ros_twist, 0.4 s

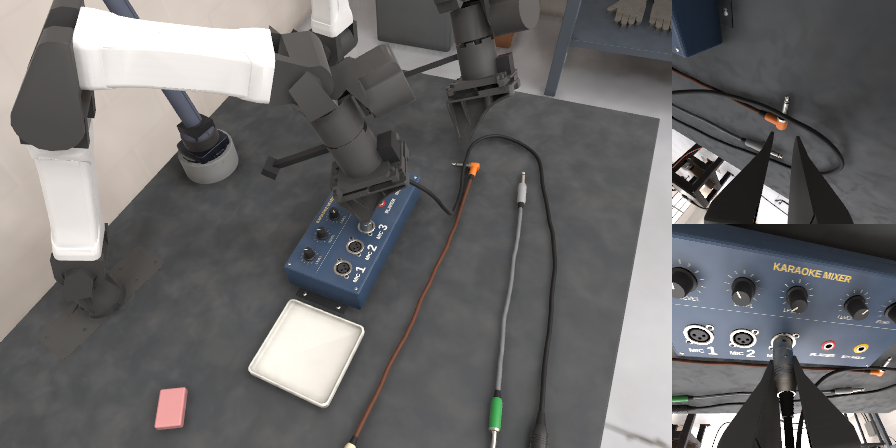R 350 -4 882, 32 18 -93, -52 85 -1, 18. L 385 239 854, 43 -28 -86, -14 92 -37, 20. Camera 645 -367 1439, -44 45 -78, 80 59 -11

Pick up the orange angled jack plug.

right_twist: {linear: {x: 0.000, y: 0.003, z: -0.027}, angular: {x: 0.03, y: -0.02, z: 0.00}}
right_gripper: {position: 0.013}
left_twist: {linear: {x: 0.000, y: 0.000, z: 0.000}, angular: {x: 0.00, y: 0.00, z: 0.00}}
left_gripper: {position: 0.020}
